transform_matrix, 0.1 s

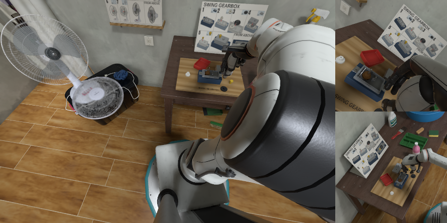R 475 -248 845, 1 -1 -100, 95 -30 1, 21, tips 22 45 177, 33 87 178, 9 87 177, -14 57 93, -30 55 84. Camera 7 145 1307, 50 -8 -86, -15 -99 0
matrix: 0.303 0.953 0.009 0.475 0.953 -0.303 -0.011 -0.248 -0.008 0.012 -1.000 0.845; gripper: 0.021; thumb: 0.022 0.045 0.177; index: 0.033 0.087 0.178; middle: 0.009 0.087 0.177; ring: -0.014 0.057 0.093; little: -0.030 0.055 0.084

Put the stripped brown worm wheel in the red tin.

matrix: 0.301 0.953 0.010 0.505 0.953 -0.301 -0.008 -0.216 -0.004 0.012 -1.000 0.861; ring: -0.014 0.057 0.094
